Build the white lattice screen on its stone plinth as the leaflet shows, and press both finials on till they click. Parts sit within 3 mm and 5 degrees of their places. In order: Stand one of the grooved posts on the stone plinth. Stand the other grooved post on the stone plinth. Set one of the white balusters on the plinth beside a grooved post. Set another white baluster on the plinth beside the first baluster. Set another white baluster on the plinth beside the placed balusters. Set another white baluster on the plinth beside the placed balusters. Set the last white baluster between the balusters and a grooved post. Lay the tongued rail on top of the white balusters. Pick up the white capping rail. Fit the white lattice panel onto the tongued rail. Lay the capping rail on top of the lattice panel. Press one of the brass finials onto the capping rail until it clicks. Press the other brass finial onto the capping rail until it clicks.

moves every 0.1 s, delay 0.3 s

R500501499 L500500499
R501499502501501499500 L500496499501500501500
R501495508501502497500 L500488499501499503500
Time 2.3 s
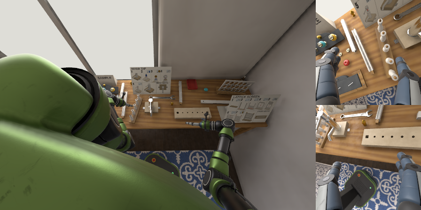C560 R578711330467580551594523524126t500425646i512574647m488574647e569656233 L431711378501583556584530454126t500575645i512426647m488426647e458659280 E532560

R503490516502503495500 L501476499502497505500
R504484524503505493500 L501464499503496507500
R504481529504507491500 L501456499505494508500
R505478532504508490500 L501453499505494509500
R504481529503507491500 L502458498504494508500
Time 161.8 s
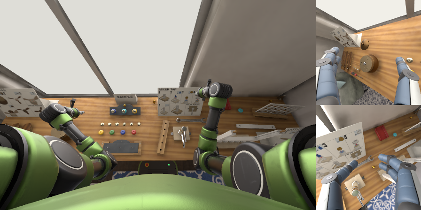C562 R586663350542585532587472460048t500467646i512532646m488532647e563656244 L358673332438563546574567506126t500575645i512426647m488426647e438656240 E500560

B503463501
B504459501
B504455501
B504451501
B505447501
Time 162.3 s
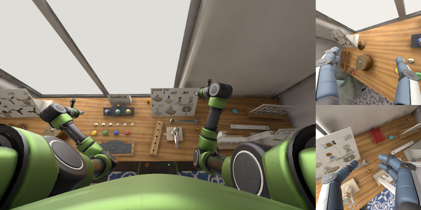C562 R586663350542585532587472460048t500467646i512532646m488532647e561656244 L357673331438563546574568506126t500575645i512426647m488426647e436656240 E500560

B505443501
B506440501
B506437502
B506435502
B506433501
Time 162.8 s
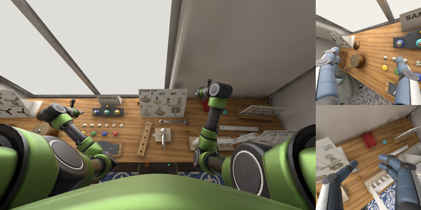C562 R586663350542585532587472460048t500467646i512532646m488532647e563656244 L357673332438563546573568506126t500575645i512426647m488426647e438656240 E500560

B506431501
B506429502
B507427502
B507426501
B507426501
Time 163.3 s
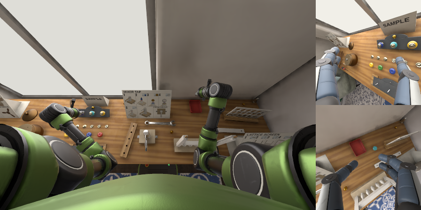C562 R586663350542585532587472460048t500467646i512532646m488532647e559656244 L357673331438563546573568506126t500575645i512426647m488426647e434656240 E500560

B507426502
B507426502
B506427502
B506428501
B506429501
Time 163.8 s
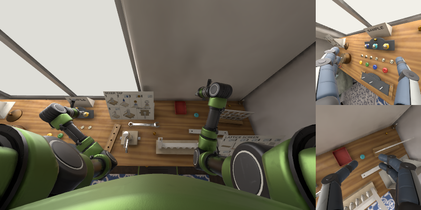C562 R585664350542585532588472460048t500467646i512532646m488532647e558656244 L357673331438563546573568506126t500575645i512426647m488426647e433656240 E500560

B507431502
B507433502
B506435501
B505438501
B505441501
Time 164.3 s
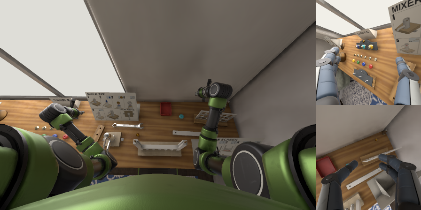C562 R585664350542585532588472460048t500467646i512532646m488532647e558656244 L357673332438563546573568506126t500575645i512426647m488426647e433656240 E500560

B505444501
B505447501
B505451501
B504456501
B503460501
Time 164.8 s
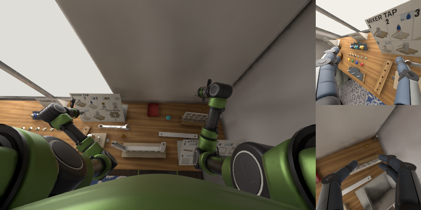C562 R585664350542585532588472460048t500467646i512532646m488532647e559656244 L357673331438563546573568506126t500575645i512426647m488426647e434656240 E500560

B503464501
B503469501
B503474501
B502479501
B501483500
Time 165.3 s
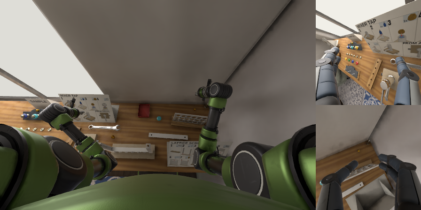C562 R585664350541585532588472461048t500467646i512532646m488532647e560656244 L357673331438563546573568506126t500575645i512426647m488426647e435656240 E500560

B501489500
B501494500
hold
hold
hold
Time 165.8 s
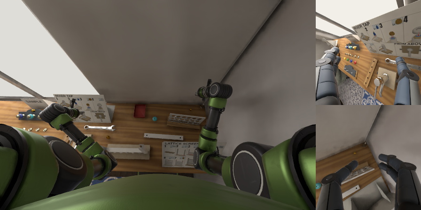C562 R585664350541585532588472461048t500467646i512532646m488532647e561656244 L357672331438563546573568506126t500575645i512426647m488426647e436656240 E500560

hold
hold
hold
R501499497 L503498498
R500499497
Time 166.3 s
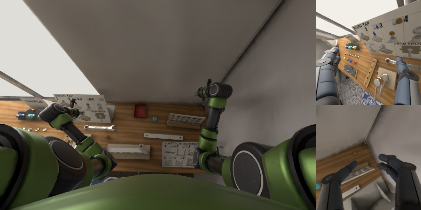C562 R586663350542585532587472460048t500467646i512532646m488532647e562656244 L357673331438563546573568506126t500575645i512426647m488426647e438656240 E500560

L501500498
hold
hold
R495509495498496499500t500495500i500505500m500505500
R488516492496492497500
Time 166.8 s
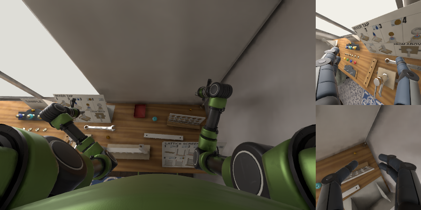C562 R585663350542585532587472460048t500467646i512532646m488532647e562656244 L358672332438563546573568506126t500575645i512426647m488426647e438656240 E500560

R478527486494486495500
R470534482492481494500
R463540477490476493500
R459544475489473492500
R457547473488472493500
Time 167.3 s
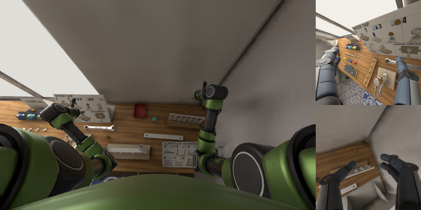C562 R580668347542585532590467471056t500462646i512536646m488536647e561657242 L358672332438563546573568506126t500575645i512426647m488426647e437656240 E500560

R457547473488471494500
R457547472489470495500
R457546472489470496500
R457546471488470497500
R457546471488470498500
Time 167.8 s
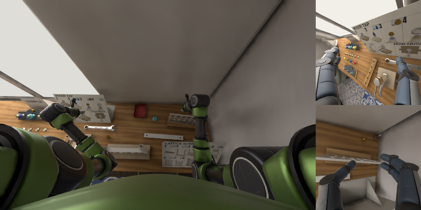C562 R562686338538586534588456514057t500462646i512536646m488537647e559657231 L358672332438563546573568506126t500575645i512426647m488426647e438656240 E500560

R458546471488470499500
R458546471488470500500
R458545471487470501500
R458545470486470502500
R458545470485471504500
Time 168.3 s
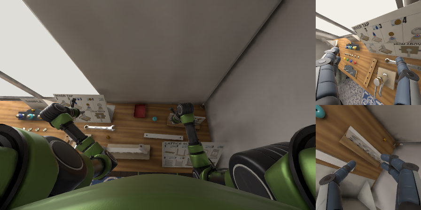C562 R544705327526590533570458558057t500462646i512536646m488537647e560657225 L358672332438563546573568506126t500575645i512426647m488426647e438656240 E500560

R459546470484471505500
R460547470484472505500
R462547471484473505500
R468546474483477505500
R474543479484480505500
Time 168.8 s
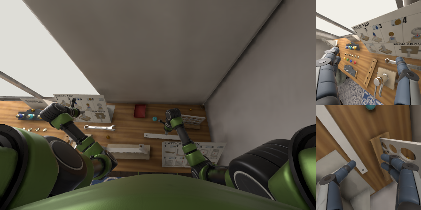C562 R525724315511597522538476589057t500462646i512536646m488537647e559657229 L358672332438563546573568506126t500575645i512426647m488426647e438656240 E500560

R483536486488487504500
R490527491493492502500
R497516495
hold
hold
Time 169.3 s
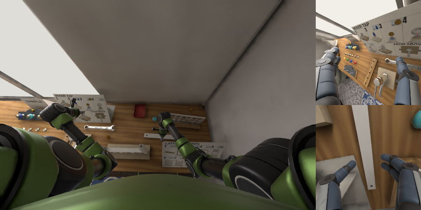C562 R513742306501600502510498599057t500462646i512536646m488537647e553657240 L358672332438563546573568506126t500575645i512426647m488426647e438656240 E500560

R499500500501500501500
hold
hold
hold
hold
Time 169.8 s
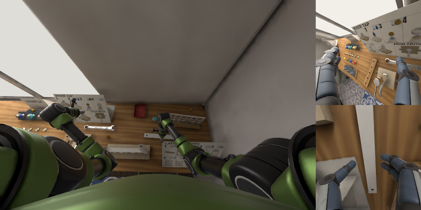C562 R513745305500600500508500600057t500462646i512536646m488537647e551656243 L358672332438563546573568506126t500575645i512426647m488426647e438656240 E500560

hold
hold
R499499500
hold
R499499501
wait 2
R499499500
hold
R499502500
R498508501
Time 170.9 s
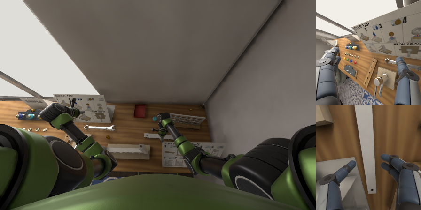C562 R513745305500600500508500600057t500462646i512536646m488537647e551656243 L358672332438563546573568506126t500575645i512426647m488426647e438656240 E500560

R497515503502500501500
R496520505503500501500
R495520507503500502500
R495518508504500502500
R494511509
R495503508
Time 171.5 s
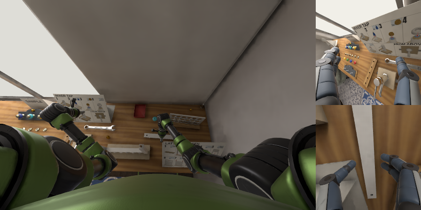C562 R512751306500600500508500600057t500462646i512536646m488537647e550656246 L358672332438563546573568506126t500575645i512426647m488426647e438656240 E500560

hold
hold
hold
hold
hold
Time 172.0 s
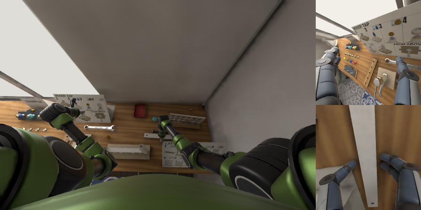C562 R513757305500600500508500600057t500462646i512536646m488537647e548655249 L358672332438563546573568506126t500575645i512426647m488426647e438656240 E500560

hold
R493491512
R492491513
hold
hold
R493490512
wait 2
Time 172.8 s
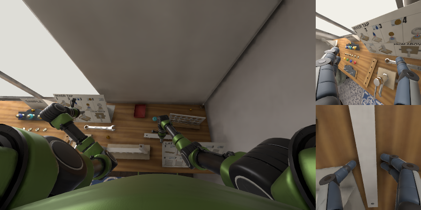C562 R512757305500600500508500600057t500462646i512536646m488537647e548654250 L358672332438563546573568506126t500575645i512426647m488426647e438656240 E500560

Rt500504500i500496501m500496500
Rt500512500i500488500m500488500
Rt500512500i500488500m500488500
Ri500493500m500492500
Rt500508498i500494499m500494499
Rt500516494i500487496m500488496
Rt500526489i500480493m500480493
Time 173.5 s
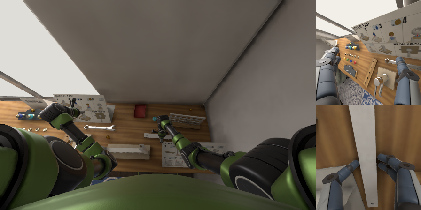C562 R512757305500600500508500600040t500471646i512528647m488528647e548654250 L358672332438563546573568506126t500575645i512426647m488426647e438656240 E500560

Rt500525489i500479492m500479492
Rt500526489i500477492m500478492
Rm500477492
hold
hold
